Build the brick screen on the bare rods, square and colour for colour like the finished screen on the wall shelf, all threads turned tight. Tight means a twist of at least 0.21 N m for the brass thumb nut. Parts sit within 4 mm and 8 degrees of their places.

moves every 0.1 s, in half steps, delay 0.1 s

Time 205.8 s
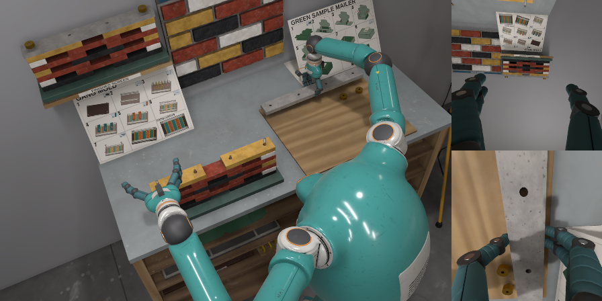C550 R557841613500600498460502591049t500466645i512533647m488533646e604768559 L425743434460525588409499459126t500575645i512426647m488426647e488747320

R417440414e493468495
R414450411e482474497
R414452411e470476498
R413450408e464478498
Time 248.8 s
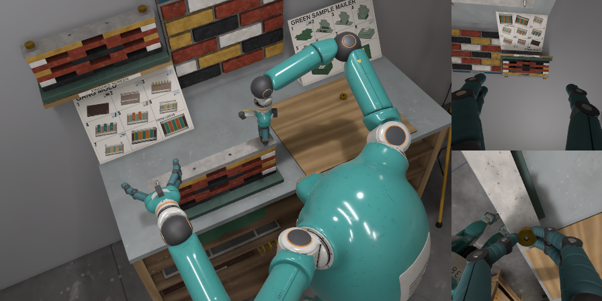C550 R504804516501600499507501600021t500479645i512516646m488517646e571732544 L425743433460525588409500459126t500575645i512426647m488426647e488746320

R499498502500610500500t500527487i500479491m500479491
R499498502500570500500t500530484i500477489m500476489
R499498502500526500500t500532483i500476489m500475489
hold
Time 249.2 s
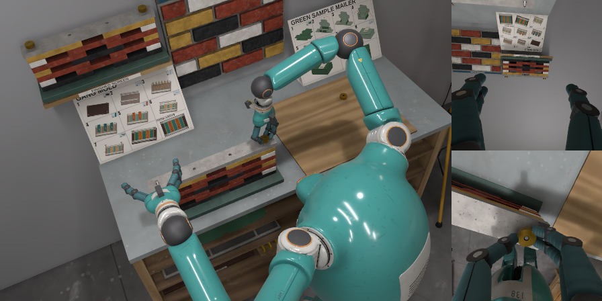C550 R504804515501600499571500570020t500479645i512516646m488517646e572729542 L425743433460525588409500459126t500575645i512426647m488426647e488746320

hold
Rt500517493i500487495m500487495
R499498502500494500500t500500499i500499500m500499500
R499498502500482500500t500499500i500501500m500501500
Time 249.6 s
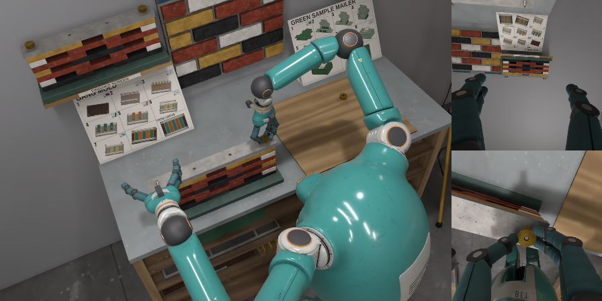C550 R504804515501600499573500569021t500479645i512516646m488517646e572728542 L425743433460525588409500459126t500575645i512426647m488426647e488746320

R499498502500464500500t500498500i500503500m500503500
R499500502500430500500t500498500i500504500m500503500e499510506
R500500500500398500500t500496500i500507500m500506500
R501502498500384500500t500496500
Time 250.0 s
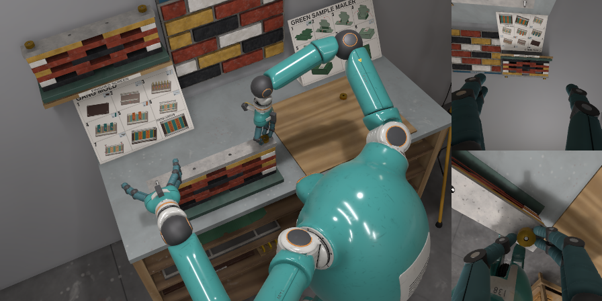C550 R503804516501600499542501591028t500475645i512520646m488520646e572730542 L425743433460525588409500459126t500575645i512426647m488426647e488746320

R503502499500382500500e499522513
R500500500502382501500t500500501i500502500m500502500
R500498500502382501500t500501500
R500502500500382500500i500501500
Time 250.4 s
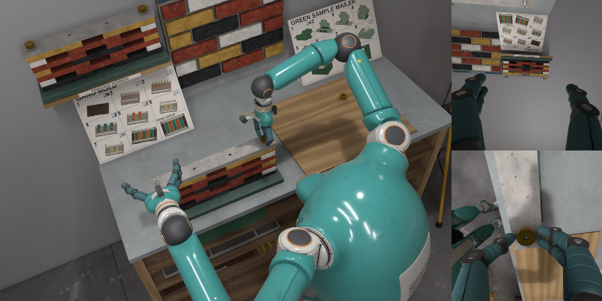C550 R504804516501600499457501590036t500472646i512525646m488525647e571734545 L425743433460525588409500459126t500575645i512426647m488426647e488746320

R500500500501382498500e496520509
R500500500501382498500
R501500498500382500500e497518507
R500500500500382500500
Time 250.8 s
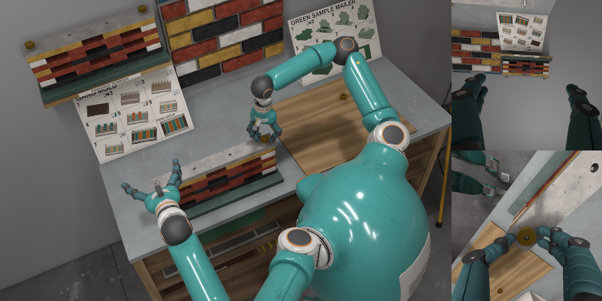C550 R504804516501600499403501525035t500473645i512526646m488525647e571740548 L425743433460525588409500459126t500575645i512426647m488426647e488746320

R500500500500382500500
R500500500500382500500e496516505
R500500500500382500500
R500500500500384500500
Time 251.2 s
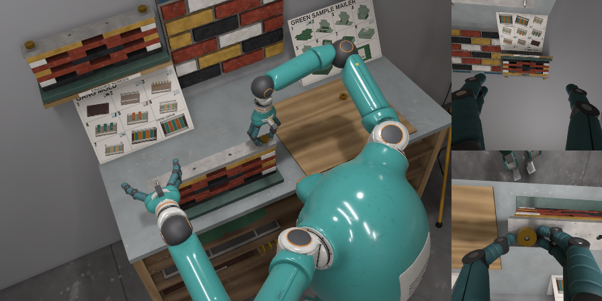C550 R504804516501600499419500442035t500473645i512526646m488525647e570744549 L425743433460525588409500459126t500575645i512426647m488426647e488746320

R500502500501384498500e494518504
R498500499500382500500
R499500497500382500500
R501502498500380500500e496516505
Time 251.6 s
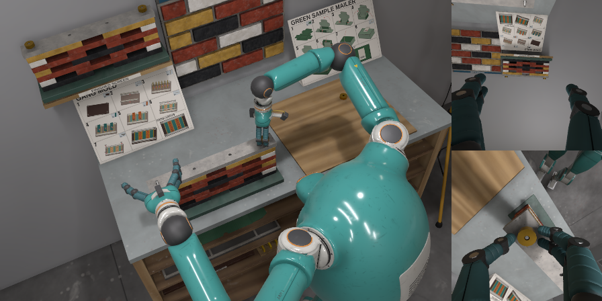C550 R504804516501600498492498400035t500473645i512526646m488525647e570748550 L425743433460525588409500459126t500575645i512426647m488426647e488746320

R500500500502382501500
R500498500502382501500
R500500500500380500500e497514503
R500500500500382500500
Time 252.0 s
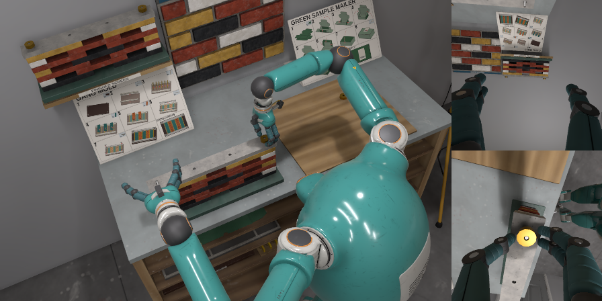C550 R504804516501600499571499430035t500473645i512526646m488525647e569752551 L425743433460525588409500459126t500575645i512426647m488426647e488746320

R500500500500382500500
R500500500501382498500
R500500500500390500500e495512502
R500500500500430500500
